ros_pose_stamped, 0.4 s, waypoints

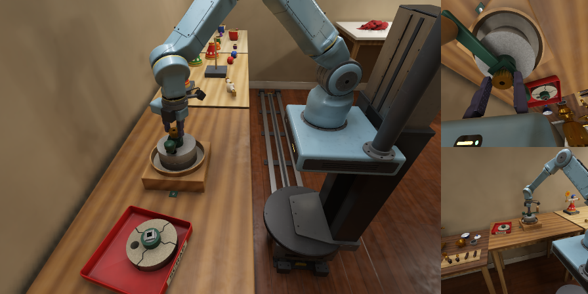R 553 233 166, 1 0 -100, -91 42 -1, 39. Base. Camera 382 767 557, 7 -77 -64, -100 -8 -2
pose: {position: {x: 0.5526, y: 0.2335, z: 0.1660}, orientation: {x: -0.538, y: 0.843, z: -0.004, w: 0.006}}
gripper: {position: 0.0387}
base: {forward: 0.0000, left: 0.0000, turn_left: 0.000}

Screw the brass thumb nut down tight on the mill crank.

pose: {position: {x: 0.5529, y: 0.2173, z: 0.1657}, orientation: {x: -0.848, y: 0.529, z: -0.002, w: 0.003}}
base: {forward: 0.0000, left: 0.0009, turn_left: 0.000}
